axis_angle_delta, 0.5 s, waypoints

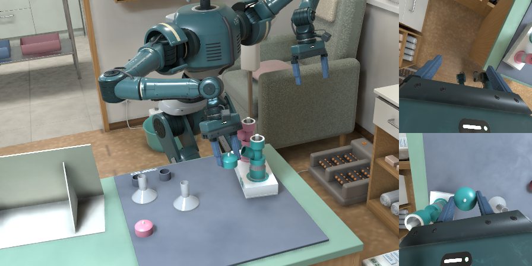R 505 -373 943, 36 -9 -93, -22 -97 0, 48. L 428 119 1020, 29 -9 -95, -28 -96 1, 104. Base. Camera 1396 -1237 1673, -68 58 -46, 67 74 -6

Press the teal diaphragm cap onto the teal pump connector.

right position: -2.3 9.4 6.4; rotation: 0.04 0.05 1.00 9.0; gripper: 3.8
base: 0.0 0.0 0.0
